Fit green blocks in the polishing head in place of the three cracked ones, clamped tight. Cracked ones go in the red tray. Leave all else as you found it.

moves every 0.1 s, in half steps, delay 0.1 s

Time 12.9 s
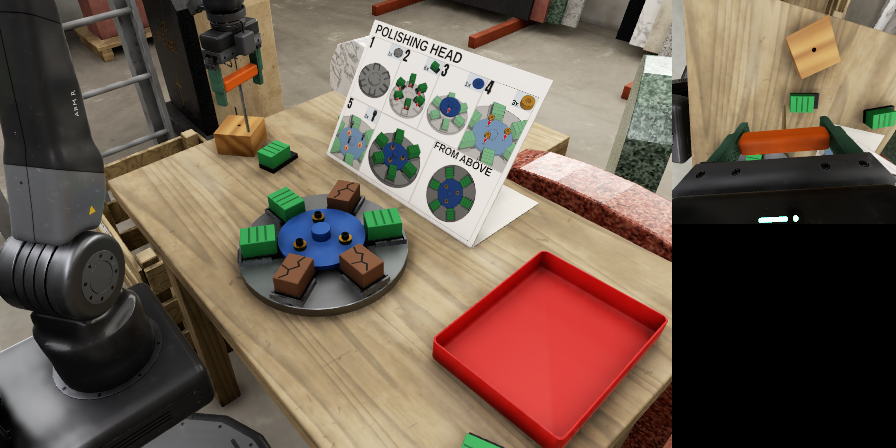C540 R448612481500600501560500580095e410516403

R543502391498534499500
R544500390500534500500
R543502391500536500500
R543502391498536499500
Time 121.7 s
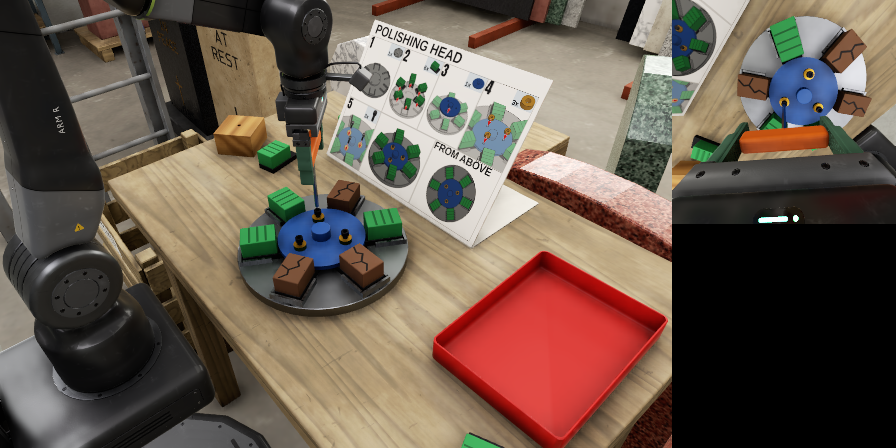C540 R483619431500600500478500402095e416513388

R500498500500614500500
R500500500500614500500
R500500500500614500500
R498498499500614500500
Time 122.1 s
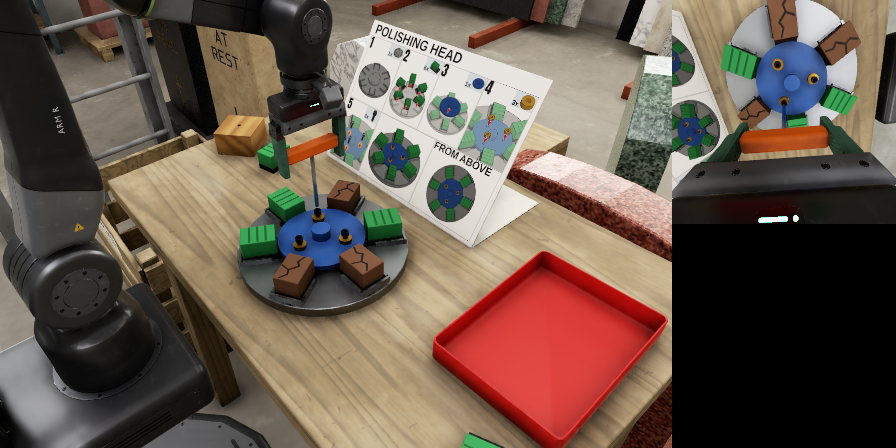C540 R483619431500600500412500453095e416513388

R498498499500614500500
R498500499500614500500
R498500499500614500500
R498498499500614500500
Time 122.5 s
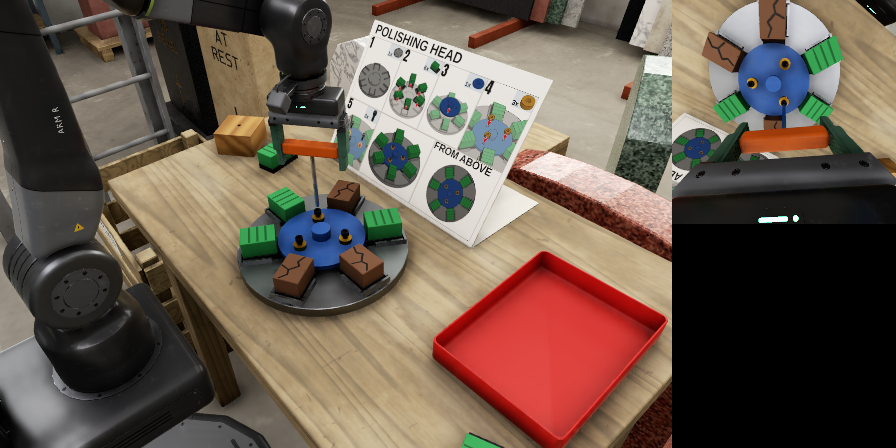C540 R483619431500600500411500546095e416513388

R498498499500614500500
R498498499500614500500
R500500500500614500500
R500500500500614500500
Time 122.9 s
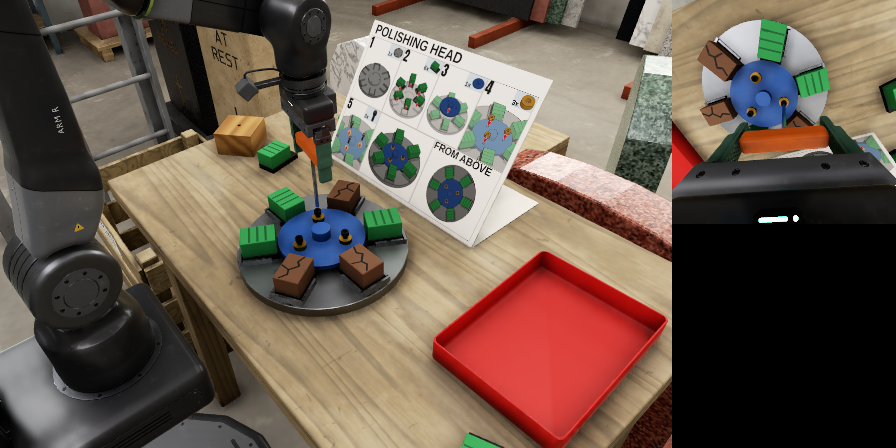C540 R483619431500600500466500594095e416513388

R498498499500614500500
R498498499500614500500
R498498499501614498500
R500500500501614498500
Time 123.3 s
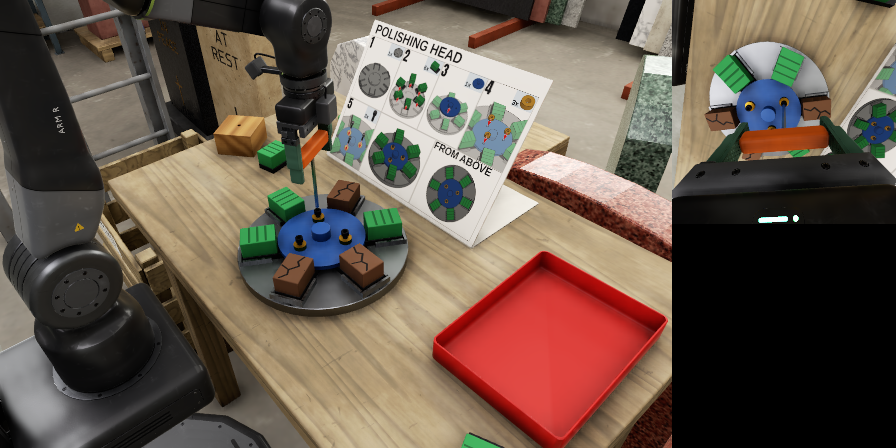C540 R483619431500600500549500587095e416513388

R498500499500614500500
R498502499500608500500
R500506500500582500500
R500508500500552500500
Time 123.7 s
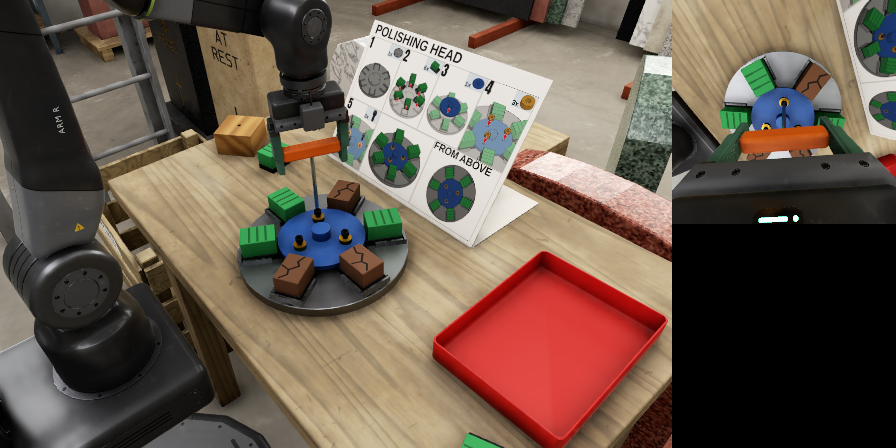C540 R483619431500600500598500521095e416513388

R498512499500524500500
R498512499
R498508499
R498502499500500500500
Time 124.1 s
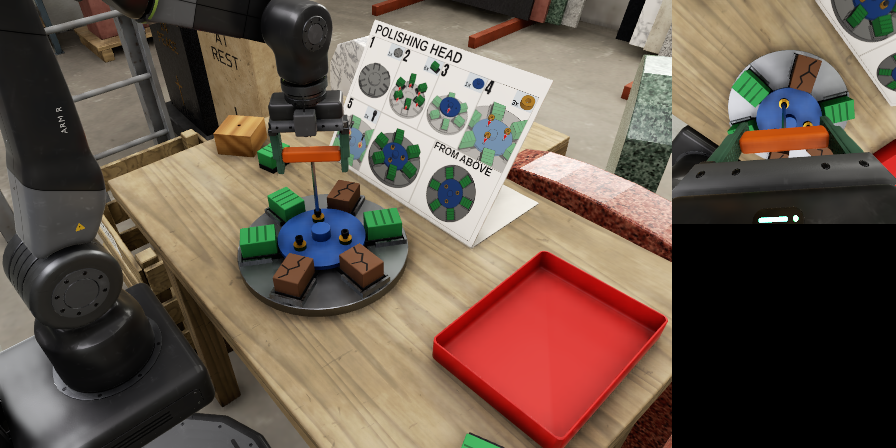C540 R483622431500600500600500497095e417514389

hold
hold
R498502499500454500500
R498502499500408500500
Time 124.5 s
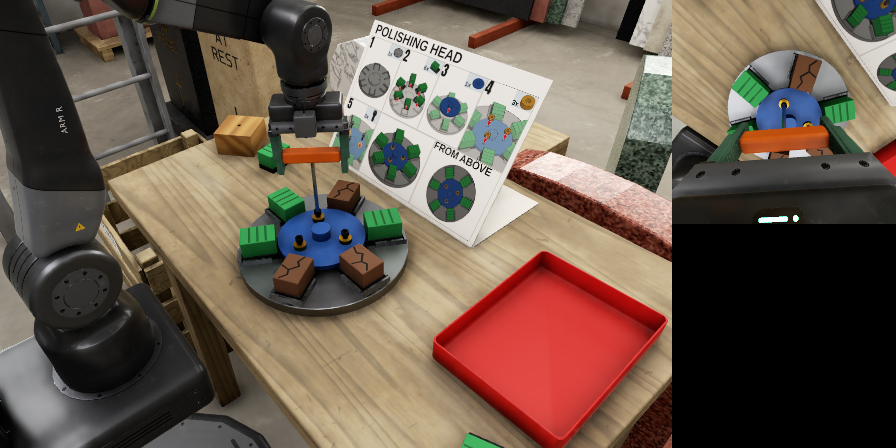C540 R483622431500600500600500510095e417514389

R498502499500390500500
R500500500500394500500
R500494500500434500500
R500486500500476500500
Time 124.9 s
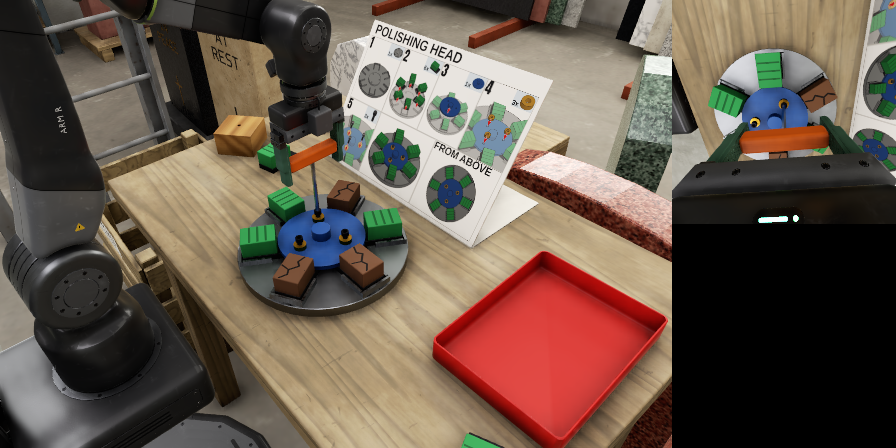C540 R483622431500600500572500569095e417514389

R498478499
R496474502
R487472520500496500500
R475472544500492500500
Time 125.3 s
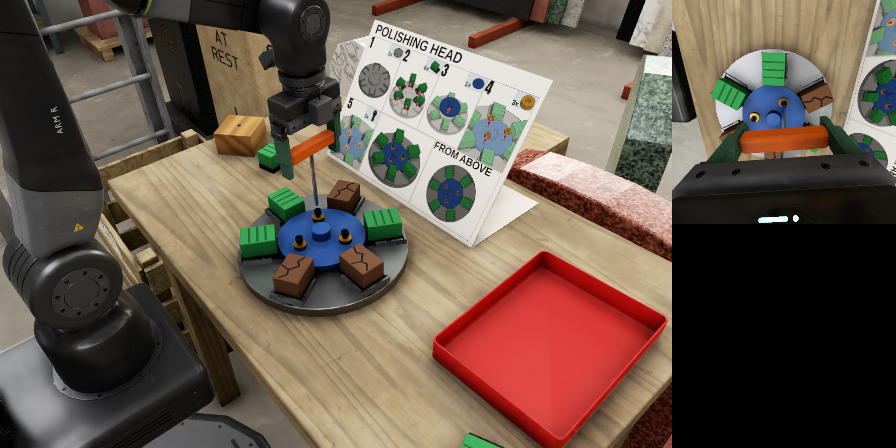C540 R482617433500600500569500573095e415513387

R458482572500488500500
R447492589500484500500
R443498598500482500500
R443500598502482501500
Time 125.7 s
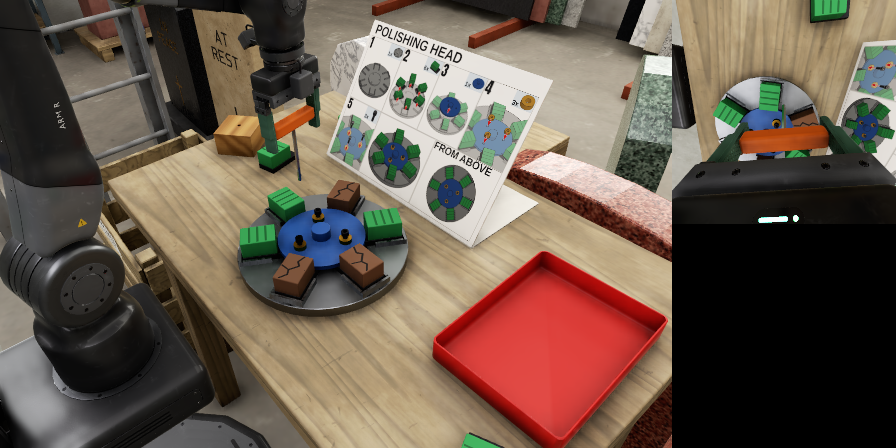C540 R473614448501600499561500579095e414513390

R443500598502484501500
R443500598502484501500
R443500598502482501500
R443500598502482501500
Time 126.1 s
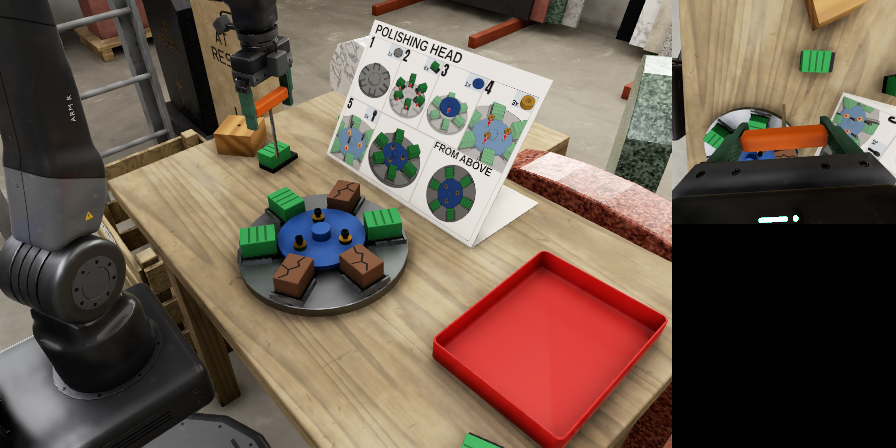C540 R461614470501600500551500586095e413515400

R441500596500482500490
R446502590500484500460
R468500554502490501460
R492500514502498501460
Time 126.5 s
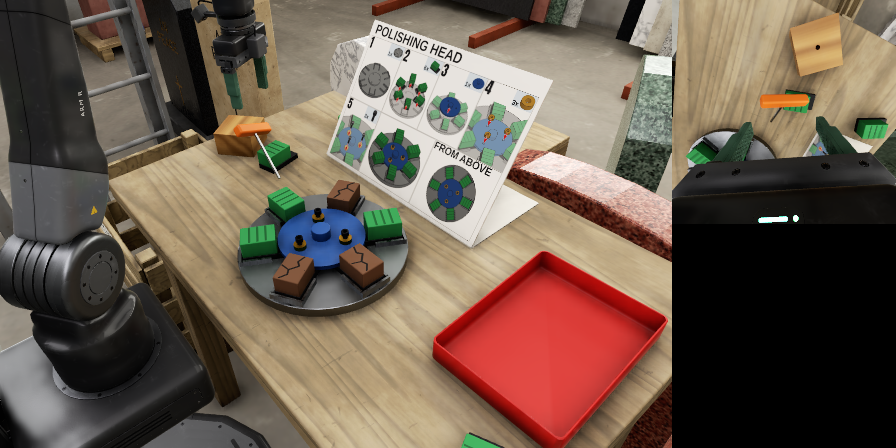C540 R449615490501600499540501592080e412519412

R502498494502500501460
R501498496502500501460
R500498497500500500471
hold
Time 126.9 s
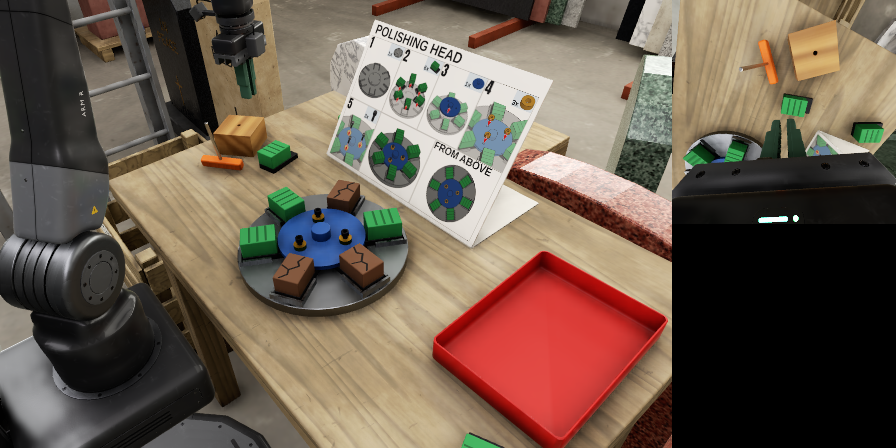C540 R449615490500600500539500592000e412520414

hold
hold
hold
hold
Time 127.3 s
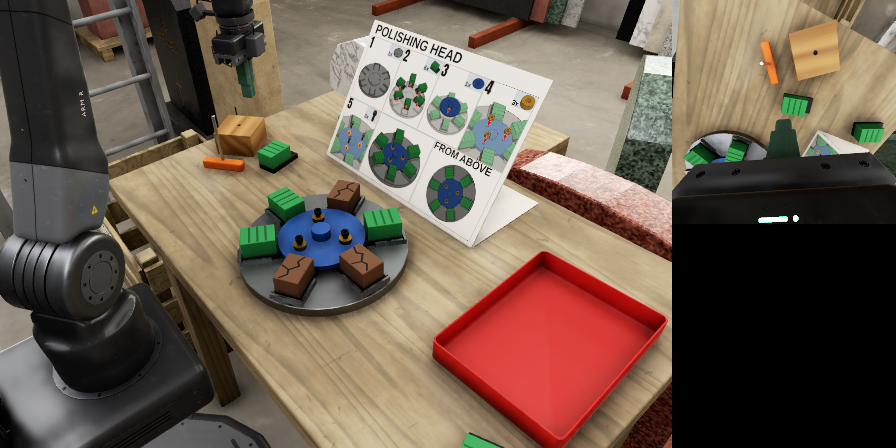C540 R449615490500600499539500592000e412520414

R494502501502488504535
R486506504504474511500
R477510510503454518500
R470514512504438524500
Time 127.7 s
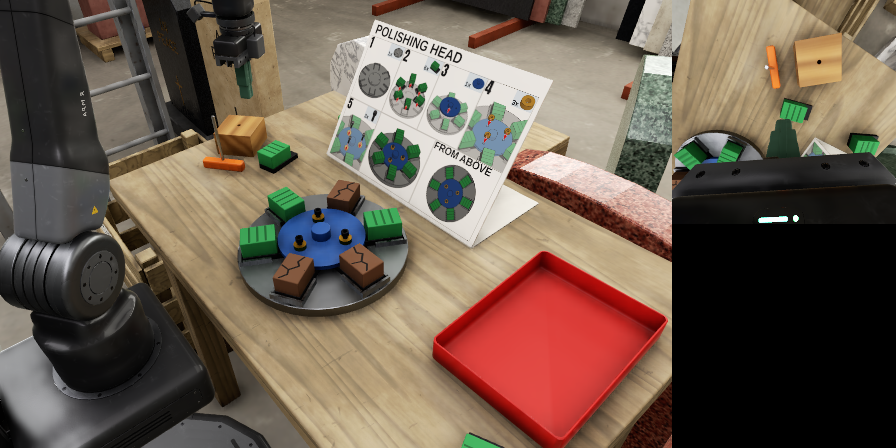C540 R447616491495600501526501596000e412520414

R466516514502430527500
R467516512498428529500
R466516511495428529500
R467516509492428529500
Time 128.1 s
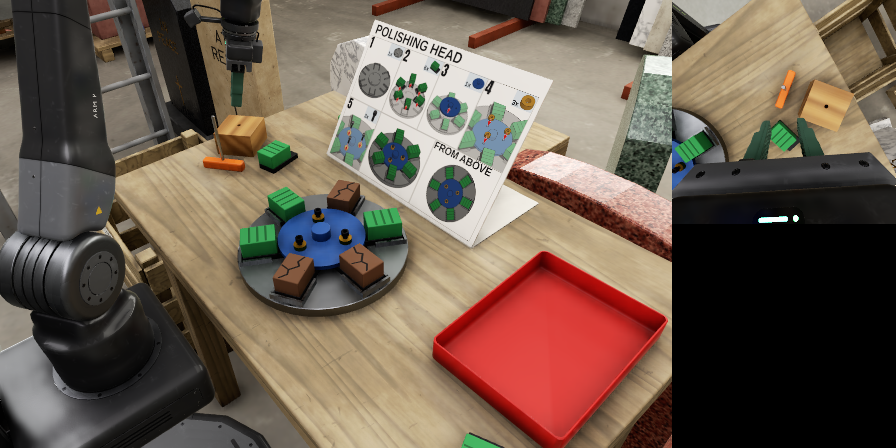C540 R440620494476597492474501597035e415524422

R468516508487426526500
R471516505484426523500
R472514503481428521500
R476514504478430518500
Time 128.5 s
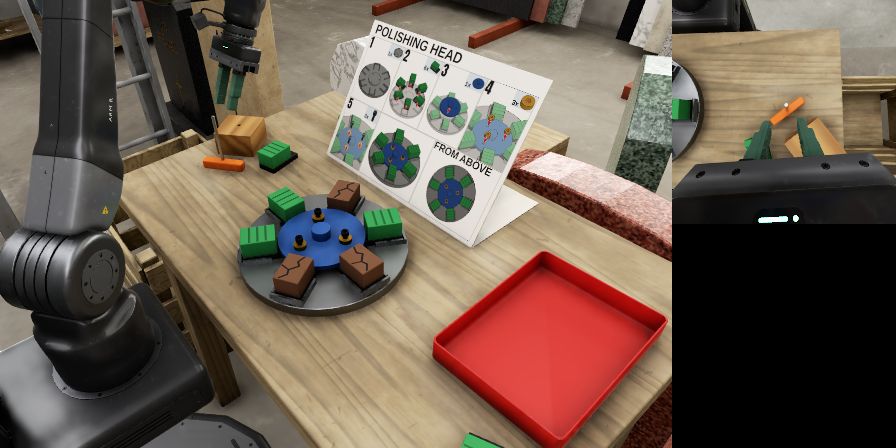C540 R433623496469589467427500568035e417533436

R480522502479438514500
R486530502483450509500
R492540501489468504500
R496548499493482502500
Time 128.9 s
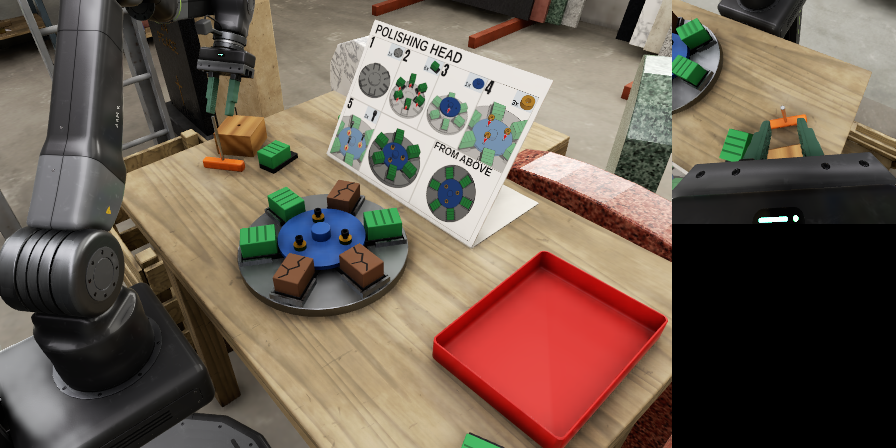C540 R429631498482580442405500530035e412546451

R497542498
R500530497500498500500
R500514497
hold
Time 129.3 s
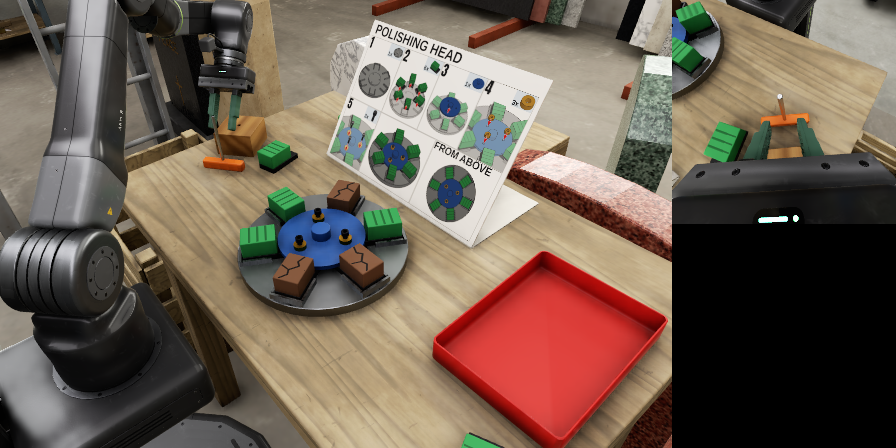C540 R429637498484579440404500526035e412549454

hold
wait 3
R501496496
hold
hold
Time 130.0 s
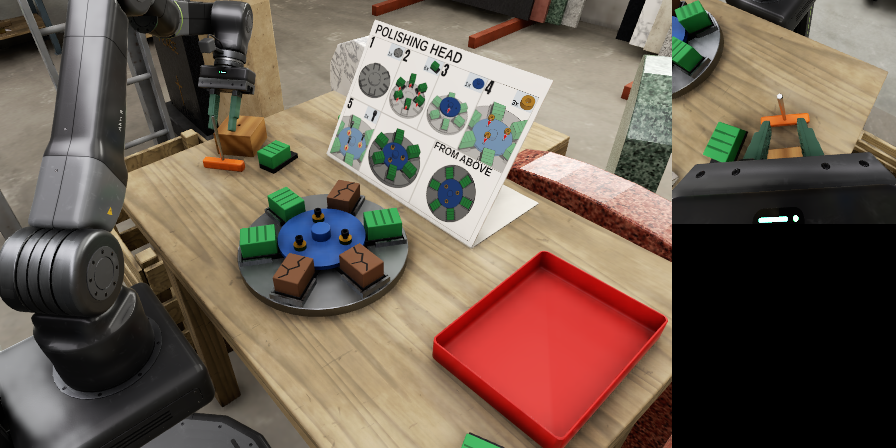C540 R429637498484579441404500527035e412549454

hold
R498504493499500502500
R497510488496500502500
R497516485493500502500
R495520481490498503500
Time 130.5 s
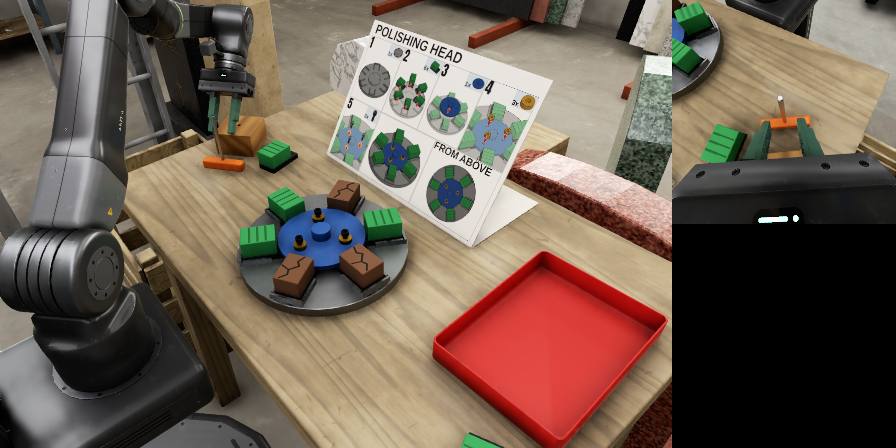C540 R429639496483577439404500527035e412549454

R493524479490498503500
R493522479490500503500
R495516483493500502500
R497512488494500501500
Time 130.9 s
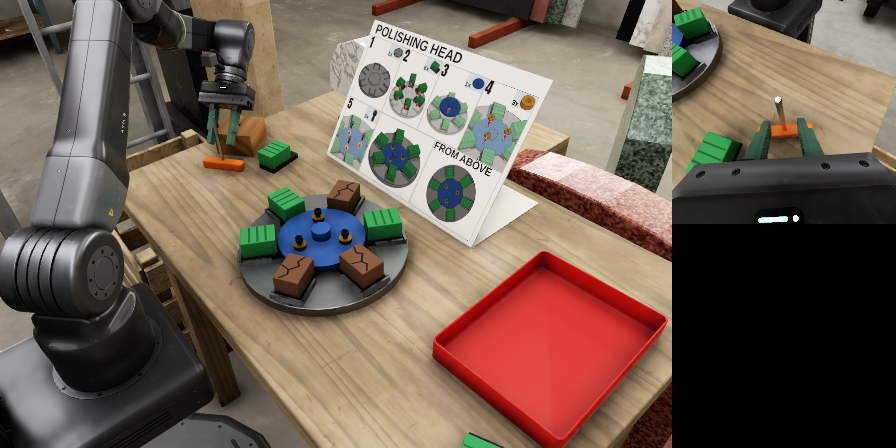C540 R427644492482572433403500526035e412553457

R499506492
hold
hold
R500498497500500500465
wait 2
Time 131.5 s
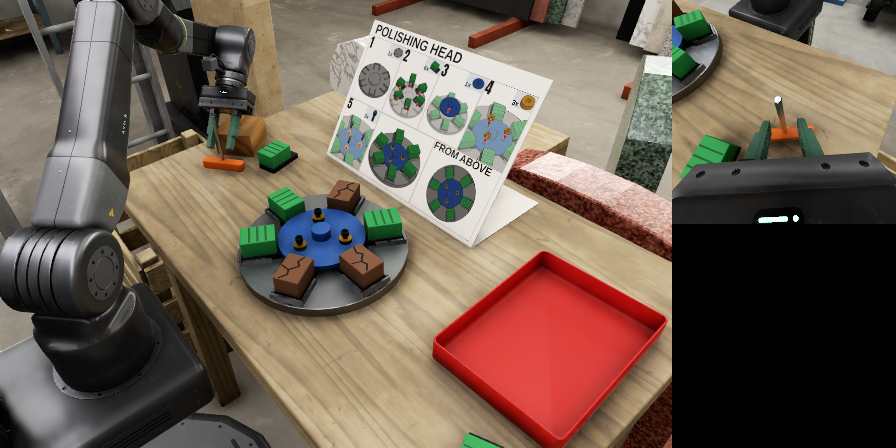C540 R427645491482571432403500526035e412553458

hold
hold
hold
hold
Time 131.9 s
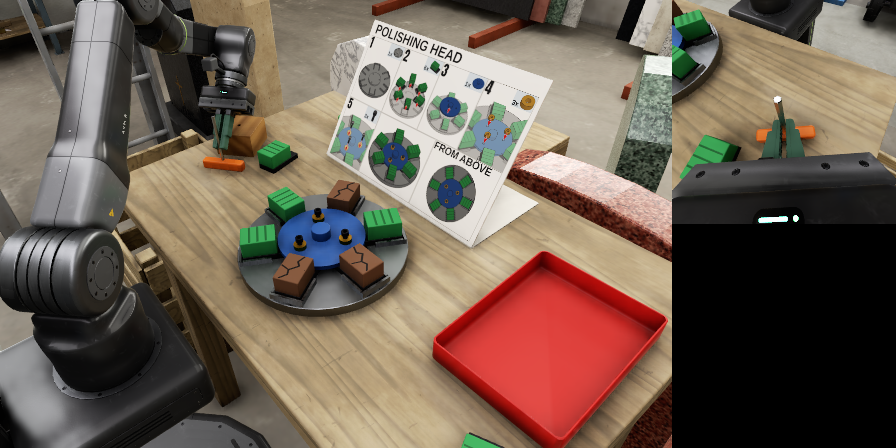C540 R427645491482571432403500526005e412553458

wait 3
R500490500503500500500
R500478500508500499500
R498466499512500497500
R497460498517502495500
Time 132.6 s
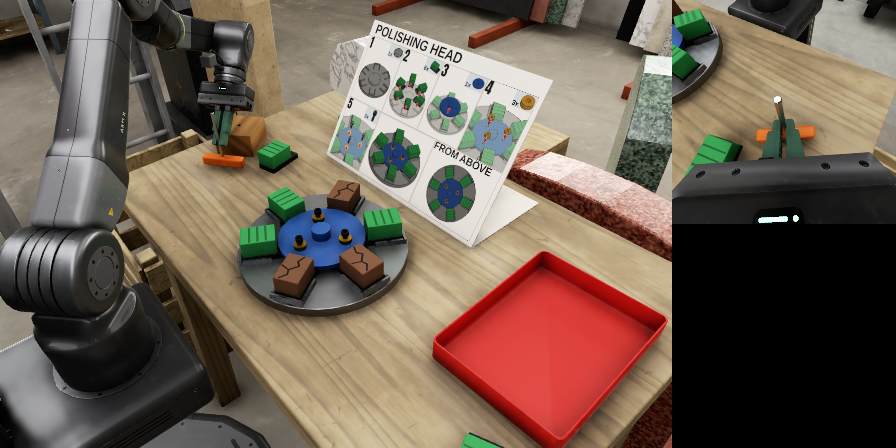C540 R427643492482574435403500526005e412551456

R491468498523512493500
R484484498527520491500
R480498497529528490500
R475508496531532486500
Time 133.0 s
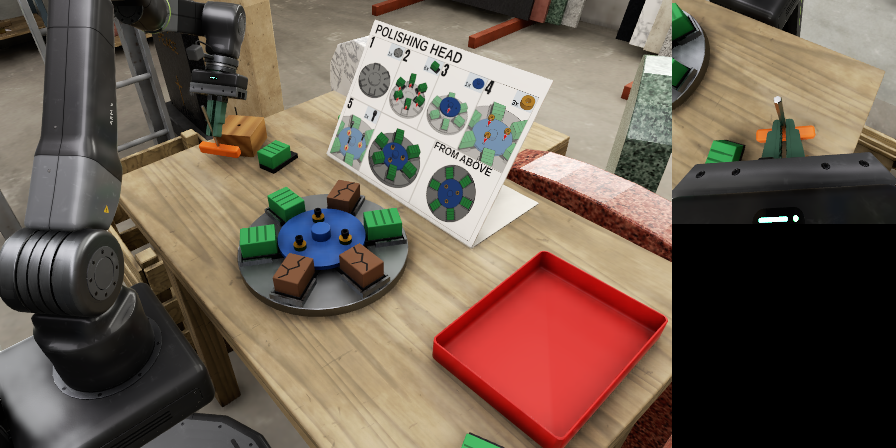C540 R425638492481585451407500536005e411541447

R475512493531536484500
R473512492529536482500
R475512493529536480500
R478512493527536478500
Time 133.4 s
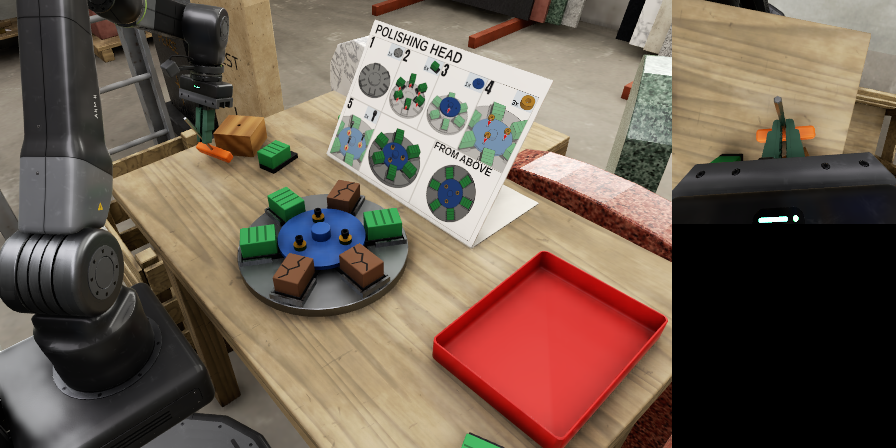C540 R419641491483595476420500559005e407531435

R479510491526534477500
R481510492524534476500
R481508492521536473500
R482508491521536471500
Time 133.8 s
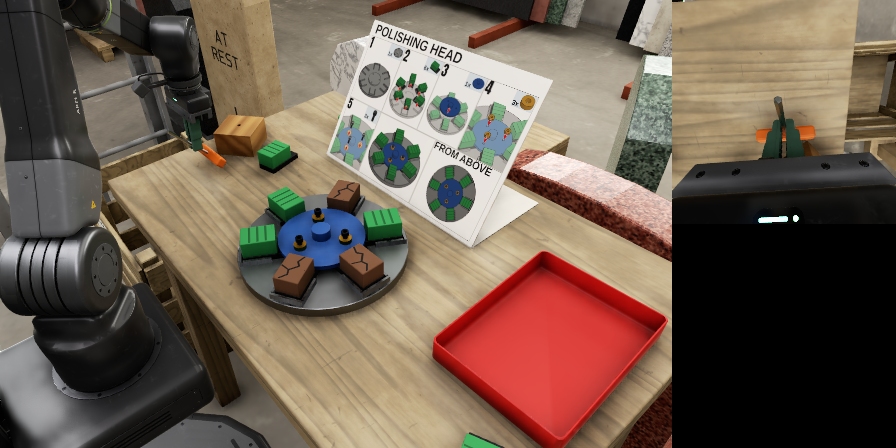C540 R415644489497600497438500579005e402524424

R483510489519536469500
R483510486516536470500
R483508486515536468500
R483506486512536469500
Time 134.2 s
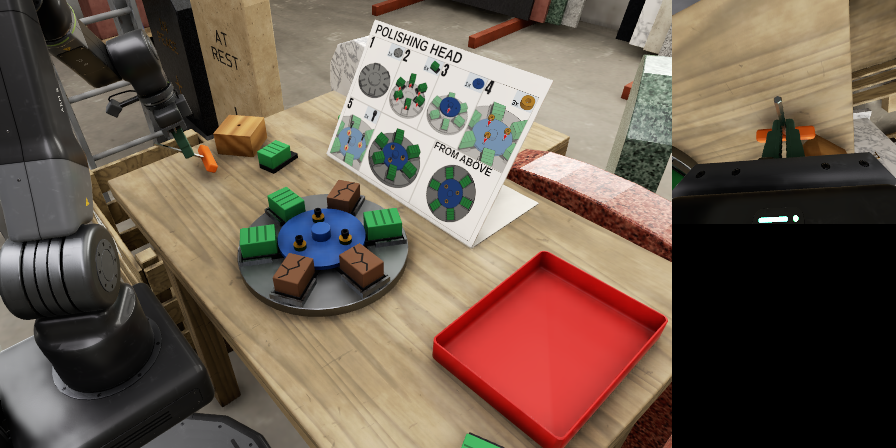C540 R411646487521597508462501592005e394522420

R484506485511536467500
R485506483509536466500
R484506482506536467500
R484506482502536466500
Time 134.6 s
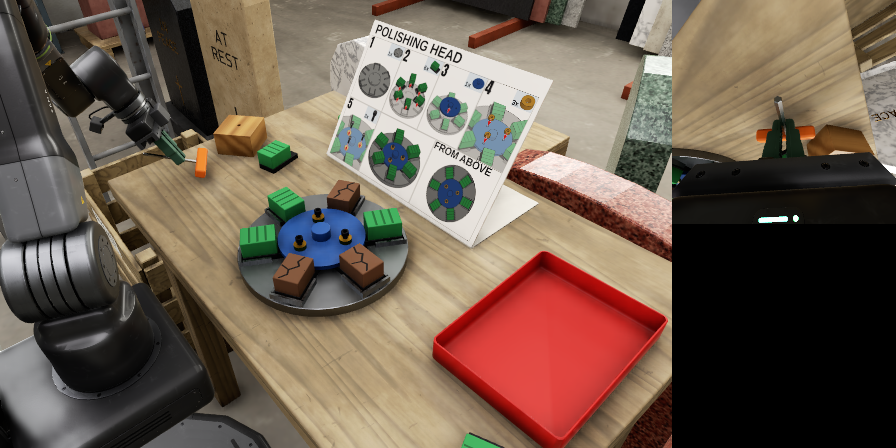C540 R407647484546588506487500599005e386524422

R484506482499536466500
R483504479498534468500
R488502483499526476500
R492502488498516483500
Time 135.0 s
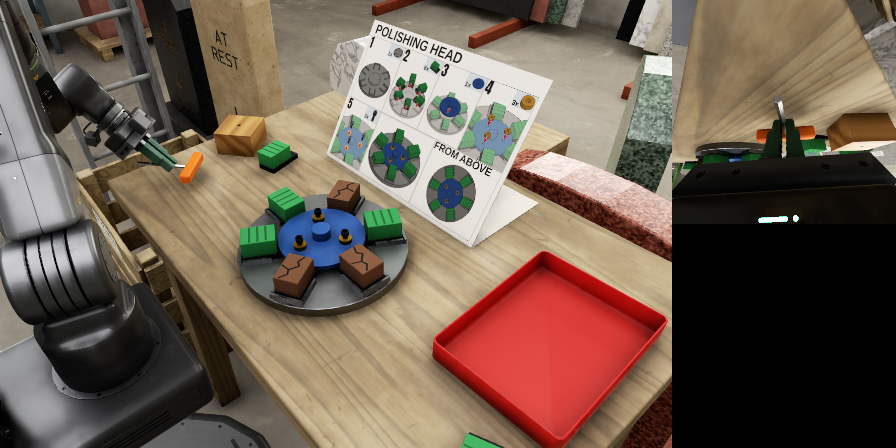C540 R403649480566574491513501599005e376531431

R498500493499508492500
R500500497
hold
R501498498500500500500
R501500498
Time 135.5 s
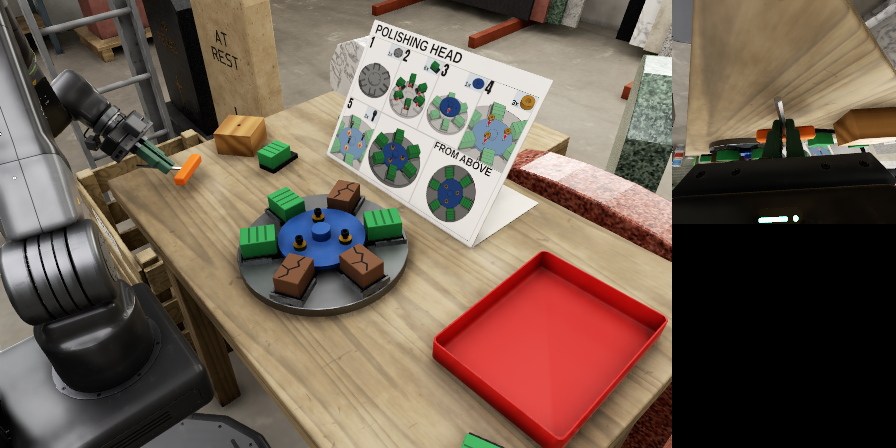C540 R402649479569571487518500598005e373534433

R501504498
R501508498
R500514500
R500520500
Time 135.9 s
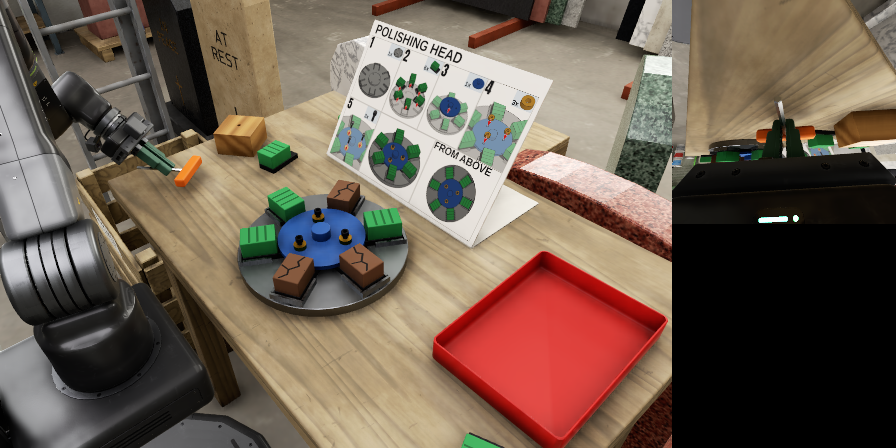C540 R402650479569571487519500598005e372535434

R503522500
R503520500
R501514498
R501510498500502500522
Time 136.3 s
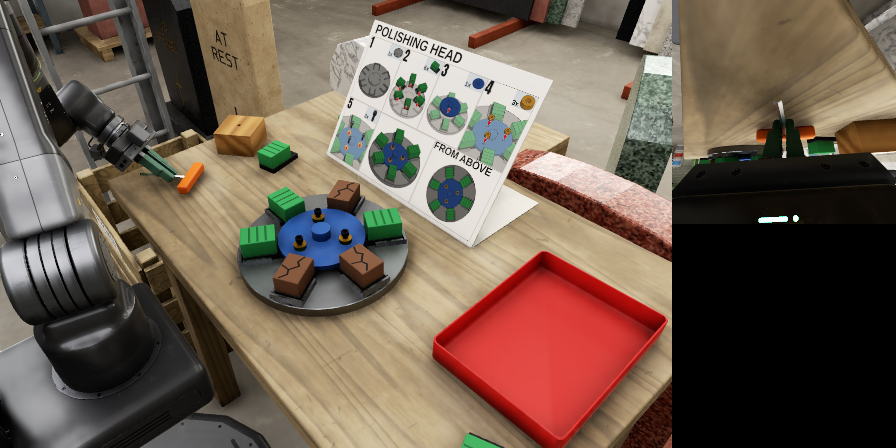C540 R403655480570571487518500598005e371538437

hold
hold
hold
hold
